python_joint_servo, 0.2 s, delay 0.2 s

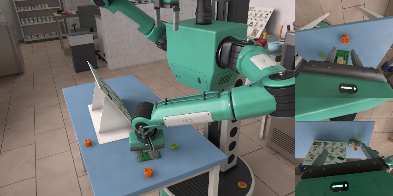R joints 129 17 -67 115 -42 100 -70, 260 -4 467, 0 -1 -100, 0 100 -1, 110. L joints 98 52 -110 104 108 -69 -73, 540 234 80, -15 -26 -95, 87 -49 0, 47. Torso joints 508. Base. Camera 899 839 645, -47 -77 -43, -83 55 -6
right.servo_j([2.244, 0.294, -1.173, 2.003, -0.725, 1.753, -1.215])
right.gripper.move(0.110)
left.servo_j([1.702, 0.910, -1.922, 1.824, 1.887, -1.212, -1.275])
left.gripper.move(0.047)
torso.move(0.508)
base.move(0.000, 0.000, 0.000)

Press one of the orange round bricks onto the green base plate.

left.servo_j([1.652, 0.911, -1.916, 1.780, 1.896, -1.194, -1.346])
